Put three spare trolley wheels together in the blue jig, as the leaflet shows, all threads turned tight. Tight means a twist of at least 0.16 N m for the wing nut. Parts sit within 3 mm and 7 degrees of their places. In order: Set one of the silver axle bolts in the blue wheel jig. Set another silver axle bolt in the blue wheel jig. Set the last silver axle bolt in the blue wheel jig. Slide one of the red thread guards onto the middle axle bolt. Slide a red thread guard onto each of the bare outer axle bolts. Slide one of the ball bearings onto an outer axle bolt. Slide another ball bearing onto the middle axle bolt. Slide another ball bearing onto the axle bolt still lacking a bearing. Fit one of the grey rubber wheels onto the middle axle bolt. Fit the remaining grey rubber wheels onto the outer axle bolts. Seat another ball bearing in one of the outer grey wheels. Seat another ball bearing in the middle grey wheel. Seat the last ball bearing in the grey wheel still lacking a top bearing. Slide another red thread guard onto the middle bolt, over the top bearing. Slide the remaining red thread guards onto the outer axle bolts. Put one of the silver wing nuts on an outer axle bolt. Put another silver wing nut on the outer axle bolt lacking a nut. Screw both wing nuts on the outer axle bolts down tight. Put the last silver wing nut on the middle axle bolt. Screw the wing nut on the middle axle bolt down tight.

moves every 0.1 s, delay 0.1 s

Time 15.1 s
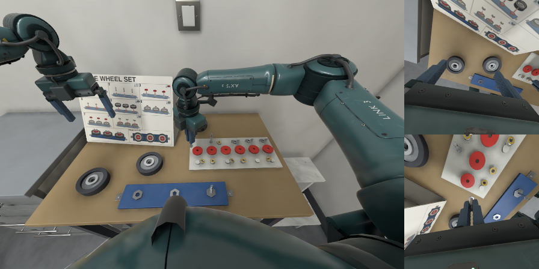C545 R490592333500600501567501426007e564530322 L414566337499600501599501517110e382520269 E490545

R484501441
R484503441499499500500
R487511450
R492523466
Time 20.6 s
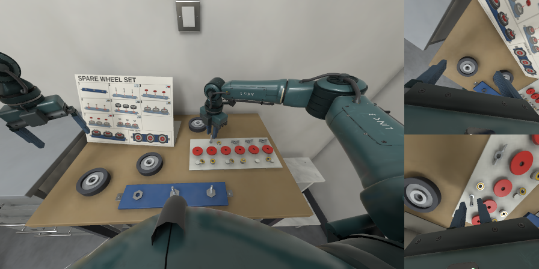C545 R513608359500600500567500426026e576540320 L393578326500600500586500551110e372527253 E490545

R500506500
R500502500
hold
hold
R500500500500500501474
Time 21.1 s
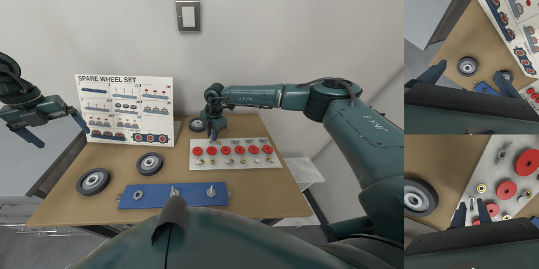C545 R513611359500600500567500426026e575541320 L393578326500600500586500551110e372527253 E490545

hold
hold
hold
hold
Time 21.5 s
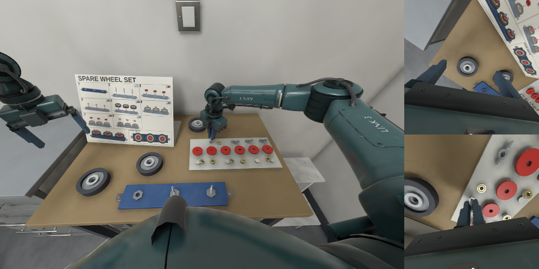C545 R513611359499600500567500426007e576541320 L393578326500600500586500551110e372527253 E490545

hold
R500495500
R500487500e500490501
R499475499
R498464497500499499500
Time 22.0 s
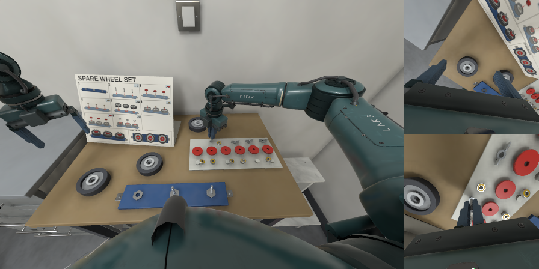C545 R513609359499600500567500426007e576539320 L393578326500600500586500551110e372527253 E490545

R488462489
R472472474
R460484463500499500500
R456494458
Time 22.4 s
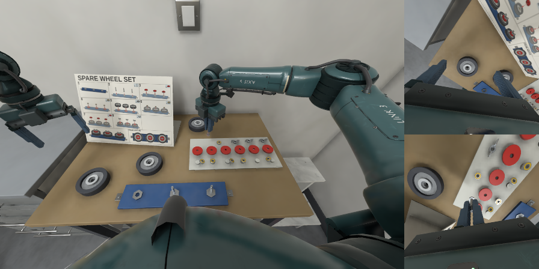C545 R506594353500600500567500426007e574532320 L393578326500600500586500551110e372527253 E490545

R456499458500499500500
R455500458499498500500
R455500458499498501500
R456500458e460496499
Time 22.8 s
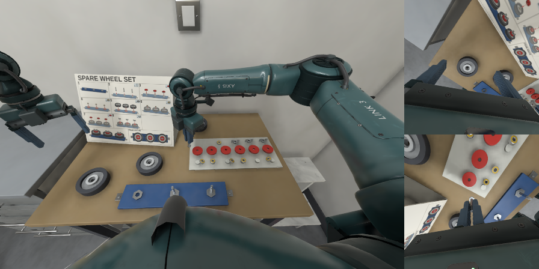C545 R487592335500600500569500428007e560530322 L393578326500600500586500551110e372527253 E490545

R456500458500499500500
R455500458500498500500
R455501458
R455503458500499501500
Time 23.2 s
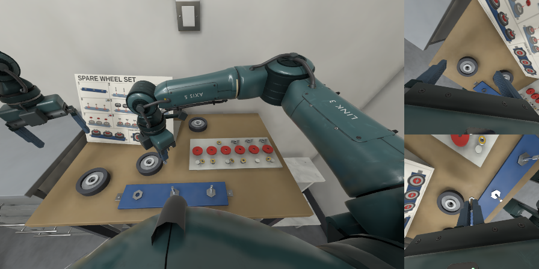C545 R467593316500600500571500429007e541529321 L393578326500600500586500551110e372527253 E490545

R463511465
R476523477500499500500
R488528489
R495524496
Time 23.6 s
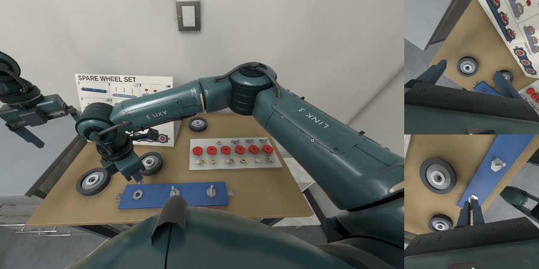C545 R451598301501600500572500430007e524533315 L393578326500600500586500551110e372527253 E490545

R499514499
R500506500
hold
hold
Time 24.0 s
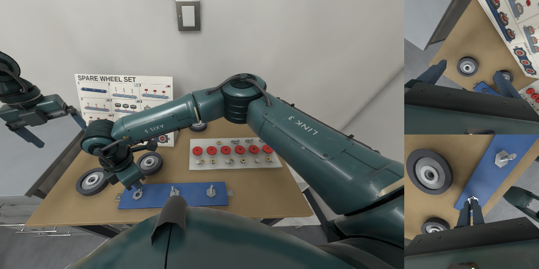C545 R450605300500600500572500430007e522536315 L393578326500600500586500551110e372527253 E490545

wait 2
R497502497
R493504493500501500500
R493505493500502500500
R495506495
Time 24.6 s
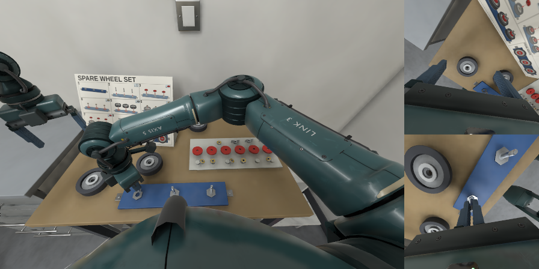C545 R448606299500600500571500430007e520537314 L393578326500600500586500551110e372527253 E490545

R497507498
R499507500
R500506500
R500505499
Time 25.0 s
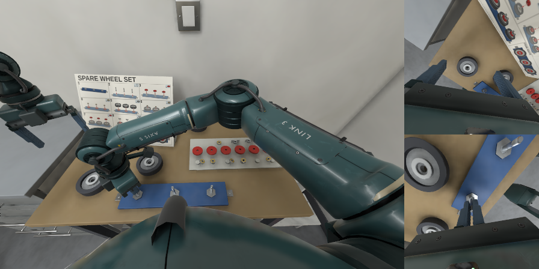C545 R447609298500600500570500429007e519539313 L393578326500600500586500551110e372527253 E490545

R500504500
hold
hold
R500500500
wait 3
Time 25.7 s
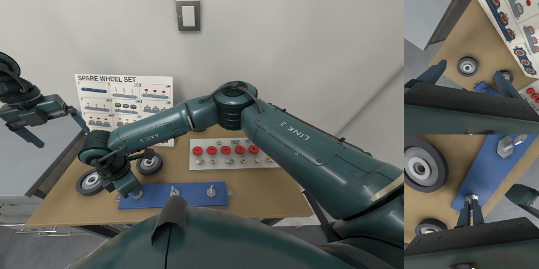C545 R447610298500600500570500429007e518539313 L393578326500600500586500551110e372527253 E490545

R500500500500500500540
R500500500500500500540
R500501500500500500540
R500501500500500500538
hold
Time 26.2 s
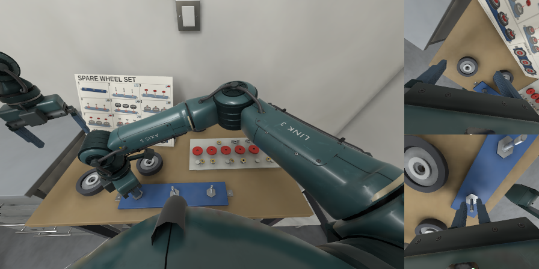C545 R447610298500600500570500429027e518539313 L393578326500600500586500551110e372527253 E490545

hold
hold
hold
hold
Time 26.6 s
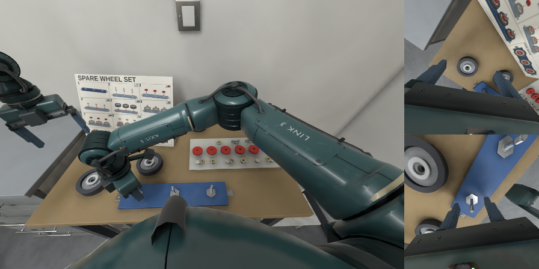C545 R447610298500600500570500429056e518540313 L393578326500600500586500551110e372527253 E490545

hold
R500499500
R500498500
R500495500
R500489500
R505481502
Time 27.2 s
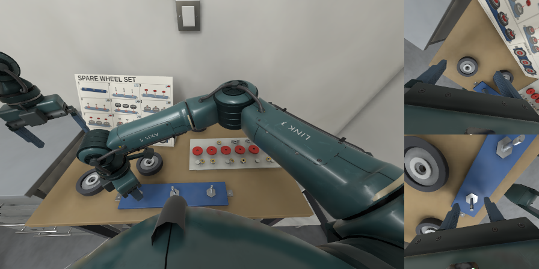C545 R447609297500600500571500429056e518539313 L393578326500600500586500551110e372527253 E490545

R515474509
R529474518500499500500
R543485526500498500500
R553495531500498500500
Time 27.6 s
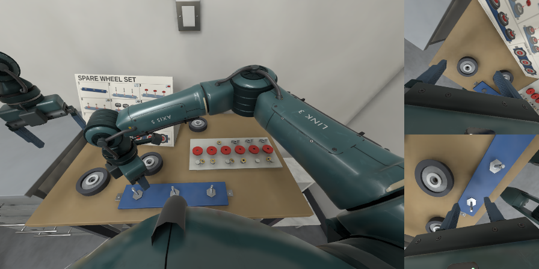C545 R456599303500600501571501430056e526533316 L393578326500600500586499551110e372527253 E490545

R557499533500497500500
R557500533500497500500
R557501533500497499500
R556501533500497499500
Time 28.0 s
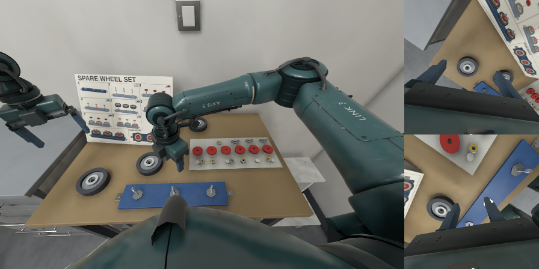C545 R481598317499600501574501433056e552531322 L393578326500600500586499551110e372527253 E490545

R556501533500497499500
R556500533500497500500
R556500533500497500500e550498486
R554501532500497499500
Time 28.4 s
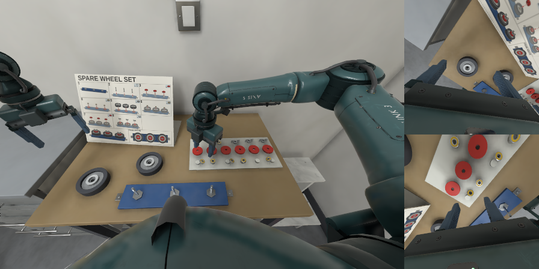C545 R506598332499600500577501436056e577532320 L393578326500600500586499551110e372527253 E490545

R548503529
R539506524500499500500
R526509515
R514509508
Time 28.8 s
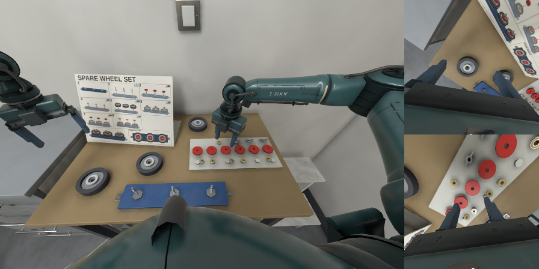C545 R526600343499600500579501439056e593533313 L393578326500600500586500551110e372527253 E490545

R505506504
hold
hold
hold
hold
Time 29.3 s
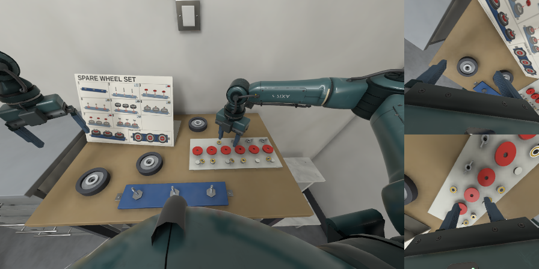C545 R528602344499600500579501439056e595534312 L393578326500600500586500551110e372527253 E490545

R499504499
R500510499
R500516500
R500520501
R500522500
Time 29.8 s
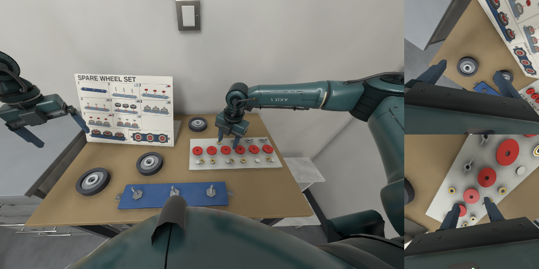C545 R528606344500600500579500439056e594536313 L393578326500600500586500551110e372527253 E490545

R501520500
R500515500
R500511500
hold
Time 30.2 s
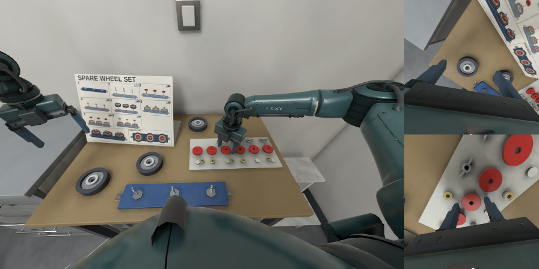C545 R528614344500600500579500439056e594540313 L393578326500600500586500551110e372527253 E490545

hold
hold
R500500500
R500500500500500500460
R500500500500500500460
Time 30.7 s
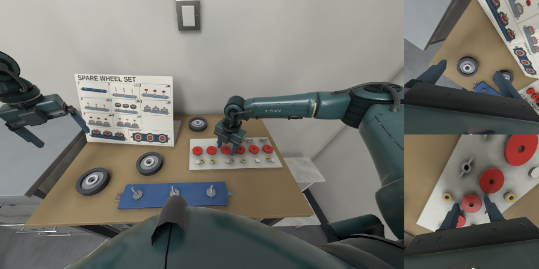C545 R528616344500600500579500439056e593541313 L393578326500600500586500551110e372527253 E490545

R500500500500500500460
R500500500500500500460
R500500500500500500490
R500500500500500500490
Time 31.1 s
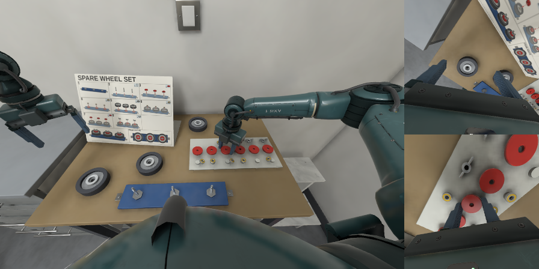C545 R528616344500600500579501439045e593541313 L393578326500600500586500551110e372527253 E490545

R500499500500500500490
R500492500
R500483500
R499471499e501484499
R496462496e499480500
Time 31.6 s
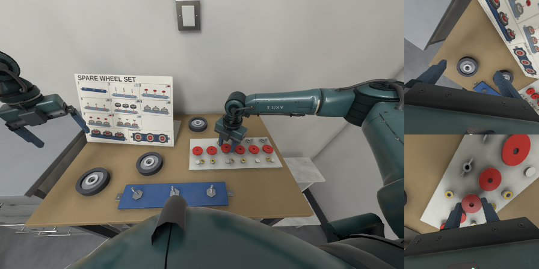C545 R528611344499600500579501439044e594539313 L393578326500600500586500551110e372527253 E490545

R483463485e492481503
R470471472
R461483465499500499500
R457494462
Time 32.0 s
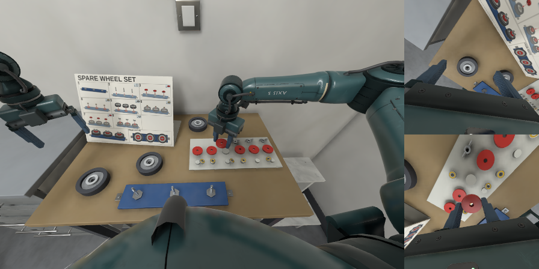C545 R518596336500600501579501438044e591531314 L393578326500600500586500551110e372527253 E490545

R456499460
R456500459
R456501460
R456501461
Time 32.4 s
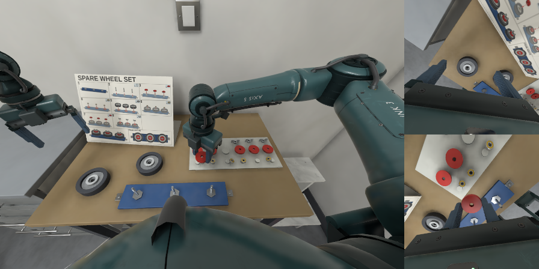C545 R499595318500600500579500438044e575530320 L393578326500600500586500551110e372527253 E490545

R462504466e458500505
R469507472e464500502
R481511482
R490512491
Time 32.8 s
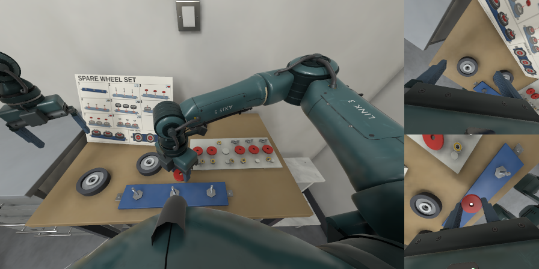C545 R483598304500600500579500439044e556530322 L393578326500600500586500551110e372527253 E490545

R496507497
hold
hold
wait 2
R497501495
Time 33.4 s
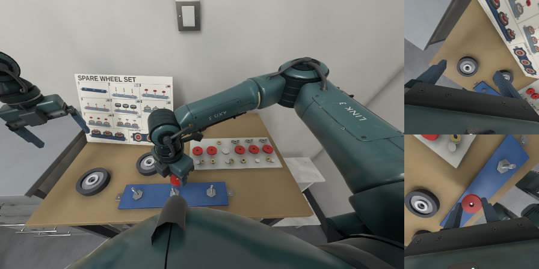C545 R481601303500600500579500438044e553532322 L393578326500600500586500551110e372527253 E490545

R493501490
R491502489
R492504490
R495506494
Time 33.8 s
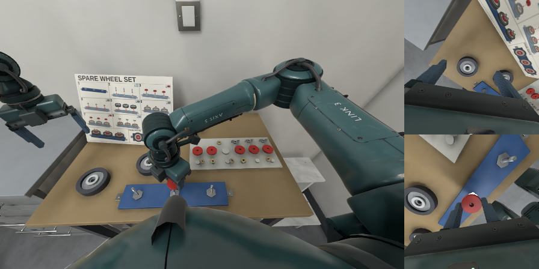C545 R479601300500600500579500439044e549532322 L393578326500600500586500551110e372527253 E490545

R498508497
R499510499
R500511500
R500513500
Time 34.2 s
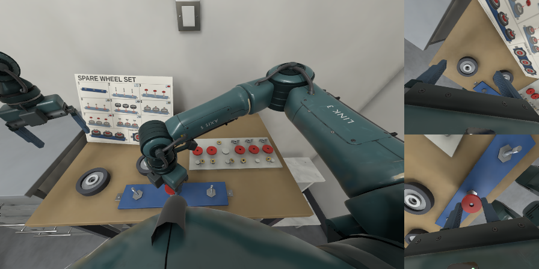C545 R478605298500600500579500439044e547534322 L393578326500600500586500551110e372527253 E490545

R500515500
R500515500
R500514500
R500511500
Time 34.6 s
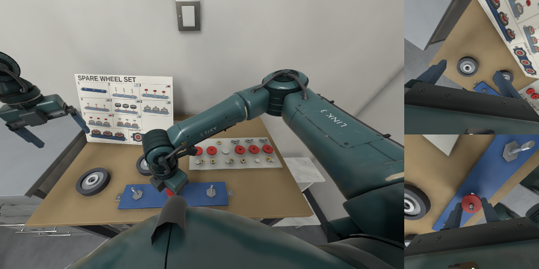C545 R478611298500600500579500438044e546537322 L393578326500600500586500551110e372527253 E490545

R500509500
R500507500
R500505500
R500503500
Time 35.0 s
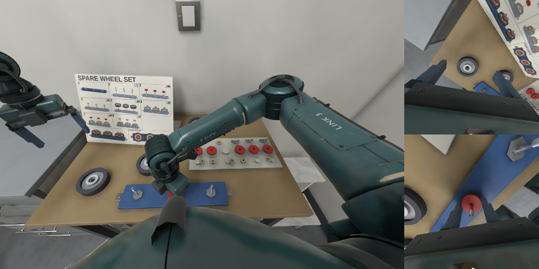C545 R478615298500600500579500439044e546540322 L393578326500600500586500551110e372527253 E490545

hold
hold
R500500500500500500512 L500500500500500500460
L500500500500500500460
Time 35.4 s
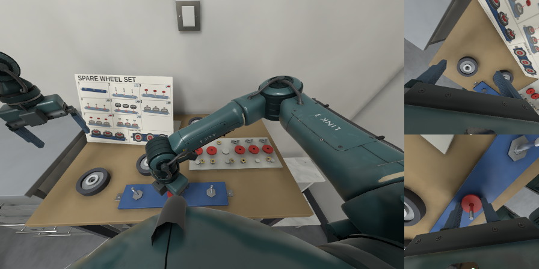C545 R478616298500600500579500439044e546540322 L393578326500600500586500551110e372527253 E490545

L500500500500500500460
L500500500500500500460
L500500500500500500468
hold
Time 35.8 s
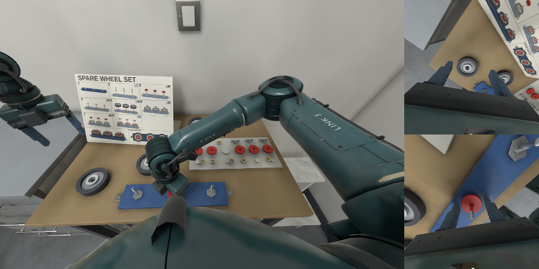C545 R478616298500600500579500439056e546540322 L393578326500600500586500551079e372527253 E490545

hold
hold
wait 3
R500499500
R500497500
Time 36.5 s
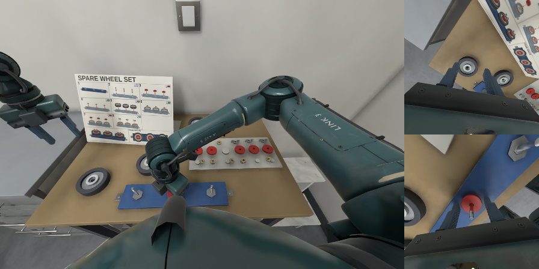C545 R478616298500600500579500439056e546540322 L393578326500600500586500551056e372527253 E490545

R500491500
R500484500 L501500500
R501471501500503500500 L508501501
R506462503500507500500 L517503502500499500500
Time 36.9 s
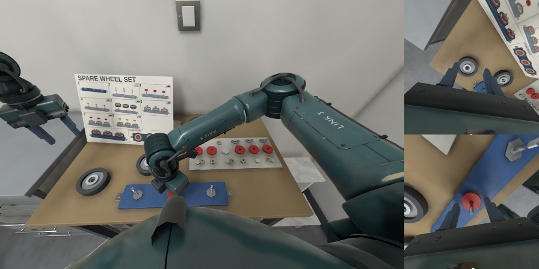C545 R478612298500600500579500439056e546538322 L393578326500600500586500551056e372527253 E490545

R523468513500512500500 L530506505
R541481525500515500500 L541508507499498500500
R551492531500518500500 L551510509499497501500
R553498531499520499500e559495492 L557511511500497500500
